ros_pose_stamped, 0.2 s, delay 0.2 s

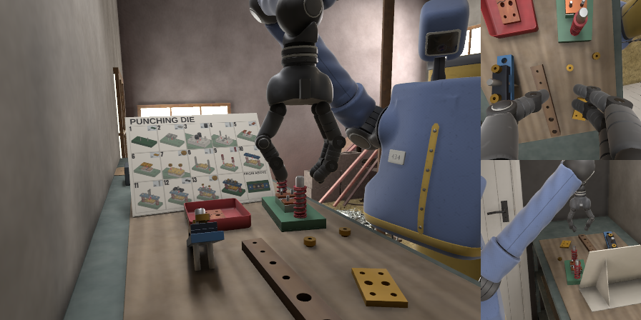R 674 166 172, 0 0 -100, -91 42 0, 42, tips 0 -33 176, 15 32 178, -15 31 178. Camera 1019 638 281, -43 -89 -15, -90 44 -3
pose: {position: {x: 0.6745, y: 0.1658, z: 0.1719}, orientation: {x: 0.540, y: -0.841, z: 0.001, w: 0.002}}
gripper: {position: 0.0419}
thumb: {thumb_x: 0.0000, thumb_y: -0.0328, thumb_z: 0.1765}
index: {index_x: 0.0152, index_y: 0.0317, index_z: 0.1779}
middle: {middle_x: -0.0152, middle_y: 0.0315, middle_z: 0.1782}

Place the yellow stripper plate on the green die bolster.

pose: {position: {x: 0.6499, y: 0.2624, z: 0.1684}, orientation: {x: 0.516, y: -0.857, z: -0.001, w: 0.002}}
gripper: {position: 0.0425}
thumb: {thumb_x: 0.0000, thumb_y: -0.0333, thumb_z: 0.1764}
index: {index_x: 0.0152, index_y: 0.0320, index_z: 0.1780}
middle: {middle_x: -0.0152, middle_y: 0.0319, middle_z: 0.1783}
